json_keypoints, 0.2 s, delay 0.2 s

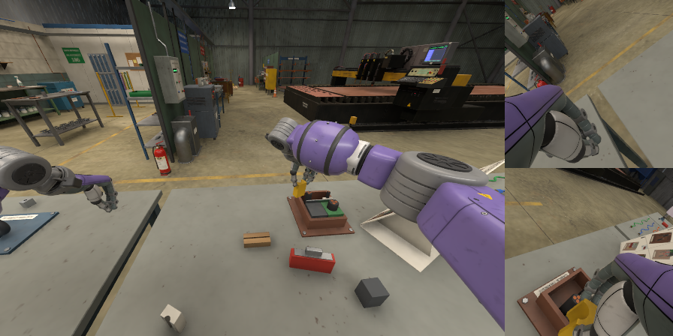R 639 -221 169, 0 0 -100, 35 -94 0, 32, tips 15 23 124, 24 70 125, 6 71 125, -10 42 56. L 560 380 169, 0 0 -100, -100 4 0, 0, tips 15 -44 124, 24 -53 126, 6 -51 125, -10 -41 60. Base. Head -5 31. Camera 163 -8 520, 86 -7 -51, -8 -100 0
{"right": {"points": [639.5, -221.7, 288.8, 630.2, -196.8, 168.9, 648.5, -245.5, 168.7], "thumb": [15.4, 23.2, 124.3], "index": [24.3, 70.0, 125.4], "middle": [6.1, 70.6, 125.1], "ring": [-10.1, 42.3, 56.5]}, "left": {"points": [560.3, 379.8, 289.0, 549.8, 380.7, 169.0, 569.8, 380.0, 168.9], "thumb": [15.5, -43.8, 124.3], "index": [23.6, -53.0, 125.6], "middle": [5.9, -51.1, 125.1], "ring": [-9.9, -41.5, 60.1]}, "base": [0.0, 0.0, 0.000], "head": [-0.083, 0.539]}

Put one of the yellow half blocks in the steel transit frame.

{"right": {"points": [649.3, -270.8, 289.4, 648.9, -252.2, 169.4, 649.2, -289.4, 169.4], "thumb": [18.5, 57.2, 112.1], "index": [21.8, 50.8, 119.5], "middle": [5.4, 53.4, 119.0], "ring": [-10.1, 42.3, 56.4]}, "left": {"points": [560.4, 379.8, 289.2, 549.9, 380.7, 169.3, 569.9, 379.9, 169.2], "thumb": [15.6, -47.1, 123.1], "index": [23.2, -51.2, 124.7], "middle": [5.7, -49.0, 124.2], "ring": [-9.9, -41.6, 60.1]}}
